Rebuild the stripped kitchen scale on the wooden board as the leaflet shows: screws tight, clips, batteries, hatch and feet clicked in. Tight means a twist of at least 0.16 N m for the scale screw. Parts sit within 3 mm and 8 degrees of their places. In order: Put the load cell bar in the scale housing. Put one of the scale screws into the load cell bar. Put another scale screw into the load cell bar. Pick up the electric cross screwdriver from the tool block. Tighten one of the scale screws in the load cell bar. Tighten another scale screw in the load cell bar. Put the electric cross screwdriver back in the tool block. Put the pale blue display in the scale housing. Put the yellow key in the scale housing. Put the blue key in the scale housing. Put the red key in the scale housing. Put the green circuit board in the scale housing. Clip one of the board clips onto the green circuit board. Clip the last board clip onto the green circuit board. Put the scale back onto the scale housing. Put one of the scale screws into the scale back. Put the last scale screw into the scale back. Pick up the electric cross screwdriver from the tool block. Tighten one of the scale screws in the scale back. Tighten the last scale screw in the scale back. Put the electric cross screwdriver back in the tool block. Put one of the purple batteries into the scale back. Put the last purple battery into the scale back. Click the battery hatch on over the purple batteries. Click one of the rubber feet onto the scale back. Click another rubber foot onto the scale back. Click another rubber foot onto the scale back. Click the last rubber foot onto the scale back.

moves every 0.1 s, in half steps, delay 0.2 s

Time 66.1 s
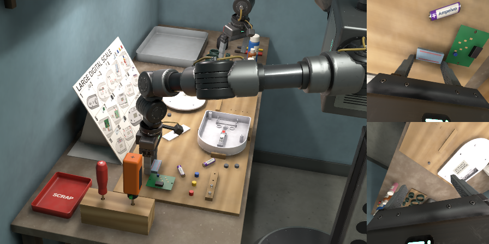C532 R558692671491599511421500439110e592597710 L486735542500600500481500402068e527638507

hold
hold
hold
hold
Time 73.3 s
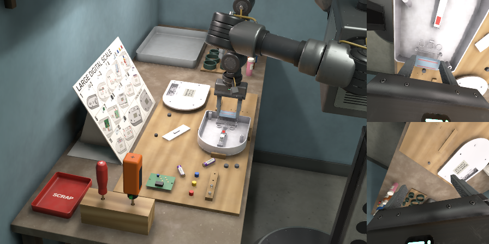C532 R558692671491599511421500439110e592597710 L552724609500600500402500521059e536625558

hold
hold
hold
L500512500
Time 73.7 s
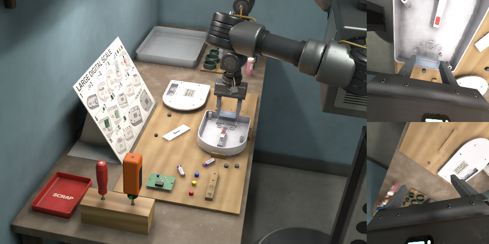C532 R558692671491599511421500439110e592597710 L551724609500600500402500522059e536625558

L500524500
L502530500
L500528500
L500524498
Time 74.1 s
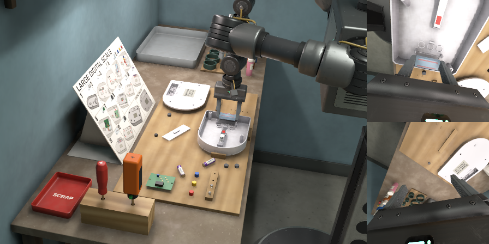C532 R558692671491599511421500439110e592597710 L552727609500600500402500522059e536627558

L500518498
L500510500
L500510500500502500500
hold
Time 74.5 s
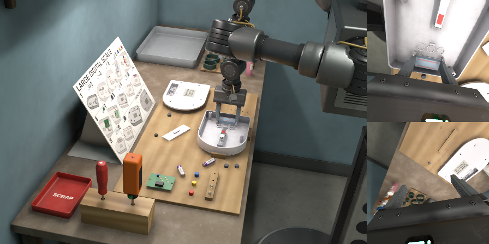C532 R558692671491599511421500439110e592597710 L552731609500600500402500522059e537631559

hold
hold
hold
L500502500500500500514
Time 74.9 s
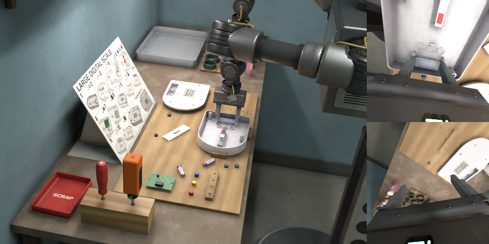C532 R558692671491599511421500439110e592597710 L552732609500600500403500523059e537631559

L500500500500500500506
hold
hold
hold
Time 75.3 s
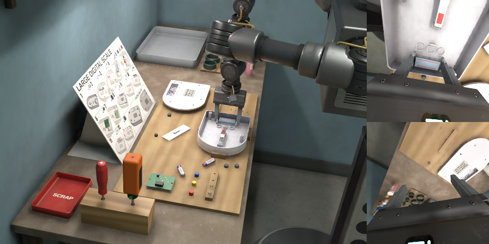C532 R558692671491599511421500439110e592597710 L551732609500600500403500523068e537631559

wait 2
L500470500
L499444494500500500495
L491442473
L481460448e479464448
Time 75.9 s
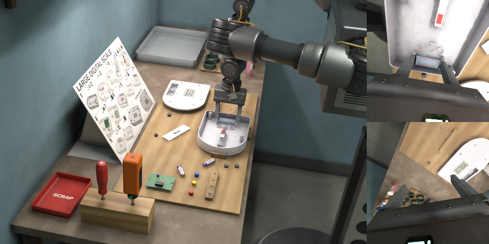C532 R558692671491599511421500439110e592597710 L552728609500600500403500523065e536630558

L470474421e472466423
L464482404e470472405
L463484396e473478395
L463484398e479480394
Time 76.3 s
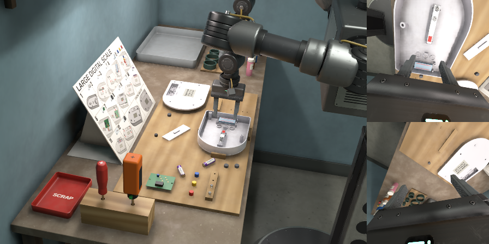C532 R558693671491599511421500439110e591597710 L547720596499600500403500523060e533622548

L463486398e487480397
L461490396
L461492396
L463494396
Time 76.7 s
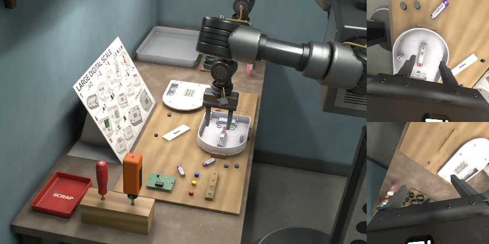C532 R558692671491599511421500439110e591597710 L539717575500600500403500523060e528617526

L463496396
L461496398e516490401
L461498400e521490407
L464500406e524496414
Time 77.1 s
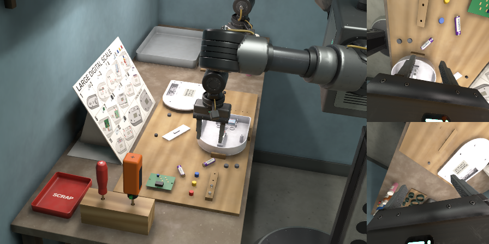C532 R558692671491599511421500439110e592597710 L532716555500600500403500523060e529616503

L470504417e523502427
L476504433e521502441
L484502456e514500466
L491502473
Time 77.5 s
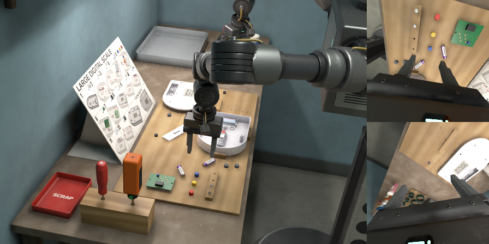C532 R558692671491599511421500439110e591597710 L523716534500600500403500523060e533615484

L495504489
L498508496
hold
hold
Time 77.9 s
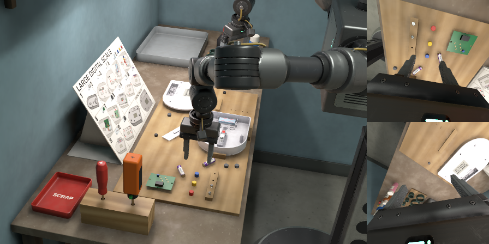C532 R558692671491599511421500439110e592597710 L522717529500600500403500523060e536615479

hold
hold
hold
L499516492500500500462e501522490
L498534484e502542482
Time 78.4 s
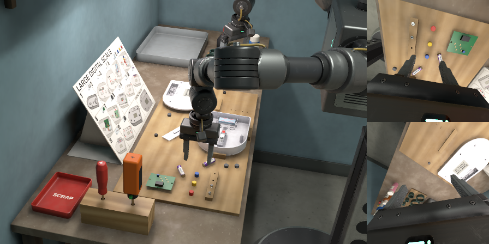C532 R558692671491599511421500439110e591597710 L521718529500600500403500523060e535616479

L495544478e502544484
L493542479
L496532484
L499522492
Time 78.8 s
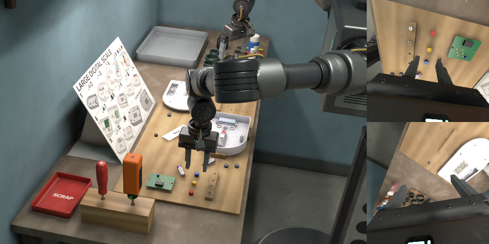C532 R558692671491599511421500439110e591597710 L521725525500600500403500523034e536622476

L502514498
L502512498
hold
L498502500
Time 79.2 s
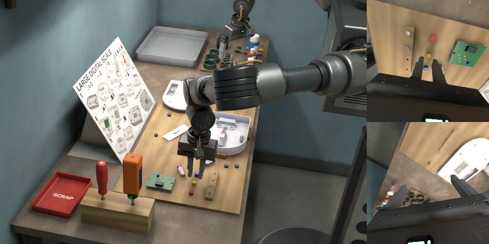C532 R558692671491599511421500439110e591597710 L521729524500600500403500523022e536626475

hold
hold
hold
hold
L500510496
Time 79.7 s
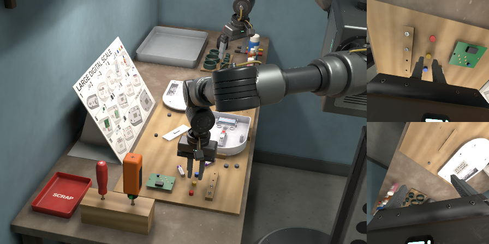C532 R558692671491599511421500439110e591597710 L520730524500600500403500523022e536627475

L499520492
L499524492
L500520496
L500512500
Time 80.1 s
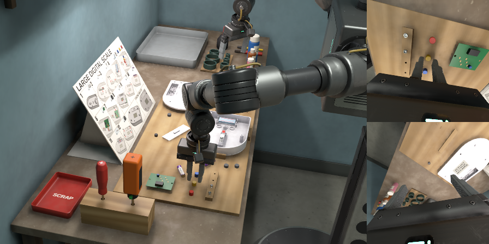C532 R558692671491599511421500439110e591597710 L520732523500600500403500523022e536628475

hold
hold
L502498500500500500478
hold
L500500500
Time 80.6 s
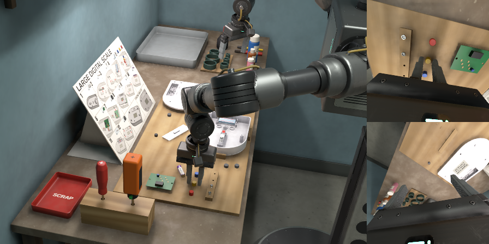C532 R558692671491599511421500439110e591597710 L520735523500600500403500523022e536630475

hold
hold
hold
L500474500
L502452504
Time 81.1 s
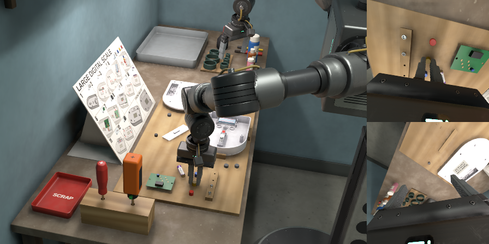C532 R558692671491599511421500439110e591597710 L520734523500600500403500523012e536630475

L509448525
L520460550
L528468577e475474561
L534472597
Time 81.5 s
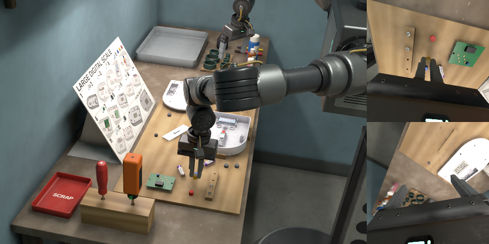C532 R558692671491599511421500439110e591597710 L521727525500600500403500523012e536625475

L537472602
L541476604
L539482604
L539488602e484494601
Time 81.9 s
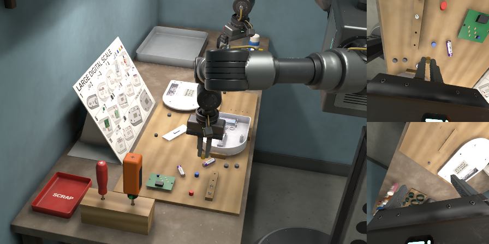C532 R558692671491599511421500439110e591597710 L528721543500600499403500523012e531621490

L539494602e491496606
L539500604e495502603
L539504604e501508605
L537504602e507510602
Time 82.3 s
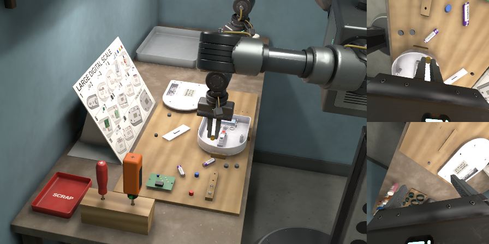C532 R558692671491599511421500439110e591597710 L536718565500600500403500523012e527620512

L537508600e512512599
L536510596e518514597
L532512581e518514578
L524514566e518516564
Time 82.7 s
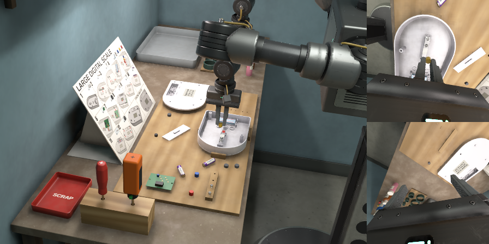C532 R558692671491599511421500439110e591597710 L544719586500600500403500523012e529622535

L518514544e514516545
L511514525502500500500e507512523
L503520512
L500526502
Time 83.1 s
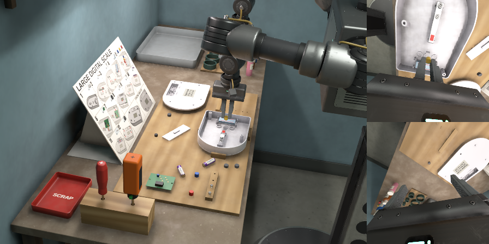C532 R558692672491599511421500439110e592597710 L549722600500600499403500523012e533626549

L500522500
L500512500
L500506500
hold
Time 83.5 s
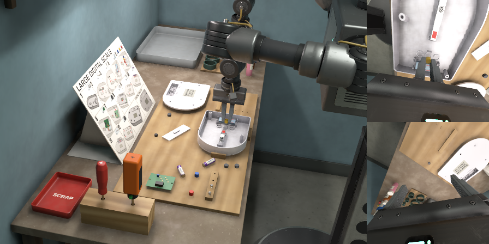C532 R558692671491599511421500439110e591597710 L550726602500600500403500523012e533629551

hold
hold
hold
L500512500
L502522498
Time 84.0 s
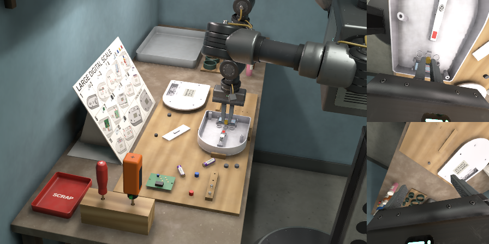C532 R558692671491599511421500439110e591597710 L550727602500600500403500523012e533630551

L502524498
L500518500
hold
hold
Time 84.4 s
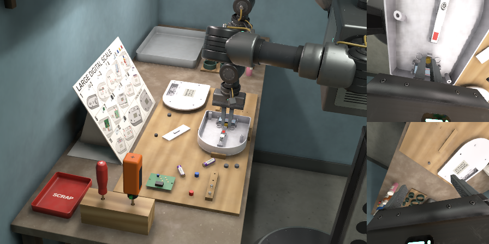C532 R558692671491599511421500439110e591597710 L550731602500600500403500523012e533632551

L500502500
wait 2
L500502500500500500514
L500502500500500500506
L500500500
hold
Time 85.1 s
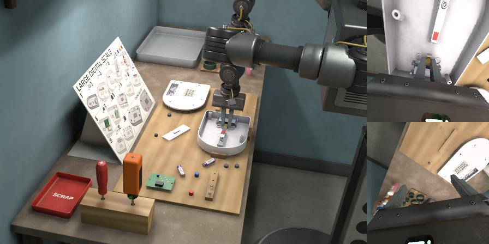C532 R558692671491599511421500439110e591597710 L550732602500600500403500523016e533633552

hold
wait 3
L500472500
L500446496500500500504
L491446475500502500500
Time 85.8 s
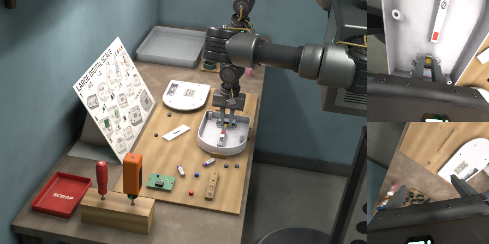C532 R558692671491599511421500439110e591597710 L550732602500600500403500523018e533633552

L482464450500504500500
L468478423500506500500e481470428
L462488406500506500500
L459490398500508500500
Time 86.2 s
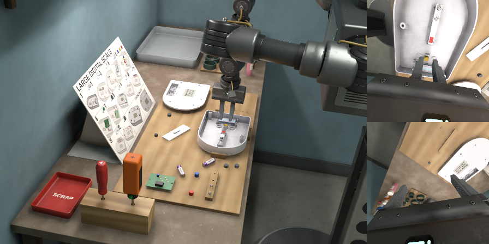C532 R558692672491599511421500439110e591597710 L548722597500600500403500524022e531626545

L461492398500508500500
L461496398498508498500
L461500398498506498500e500490401
L459504398500506500500e506492399
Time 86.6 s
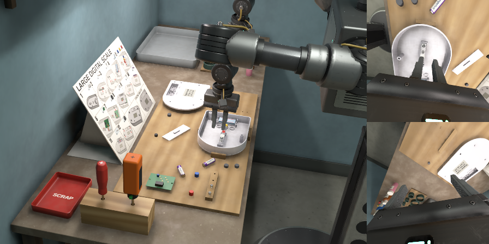C532 R558692671491599511421500439110e592597710 L540720577499600501404499529022e527622524

L461510400500508500500e510498398
L462522402500508500500e513510408
L462532406500506500500
L468534417498506500500
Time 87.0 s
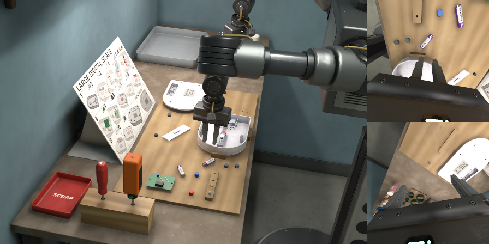C532 R558692671491599511421500439110e592597710 L531721555500600500406500534022e528621503

L476528434
L482518456500504500500
L489512475
L495510489
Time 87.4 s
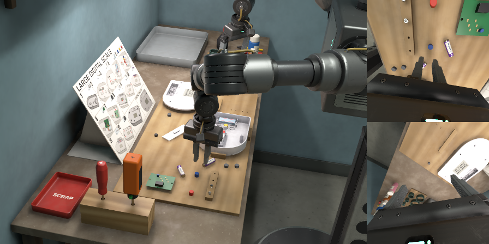C532 R558692671491599511421500439110e591597710 L525727538500600500408500538022e531625487

L500510496
hold
hold
hold
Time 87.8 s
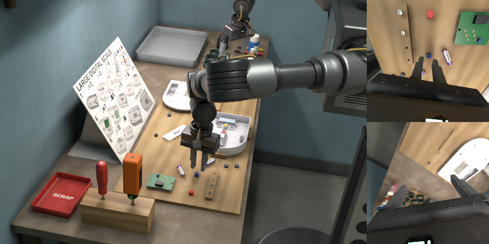C532 R558692671491599511421500439110e591597710 L523730534501600500408500540022e532626484

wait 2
L498510496
L497520492
L497524494
L500520498
